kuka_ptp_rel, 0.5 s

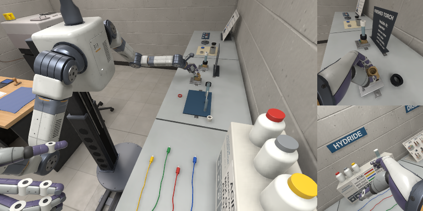R joints -20 28 96 129 91 -81 47, 262 -539 1272, 82 45 -35, 54 -82 21, 96, tips 15 -12 123, 21 106 124, 4 106 125, -13 107 122, -28 104 102. L joints 15 37 -16 90 -1 -62 109, 633 429 913, 60 -18 -78, -28 -96 0, 15, tips 16 -25 124, 20 -65 126, 7 -45 63, -10 -43 56, -22 -42 51. Torso joints 798. Base. Camera 464 -655 1513, -11 75 -65, 99 9 -6

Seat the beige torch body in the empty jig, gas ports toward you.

L: PTP_REL {A1 1.38, A2 -1.89, A3 1.32, A4 0.21, A5 0.78, A6 -5.35, A7 1.63}
L: GRIP(0.4)
L: SET_thumb({thumb_x 1.7, thumb_y -0.8, thumb_z -0.9})
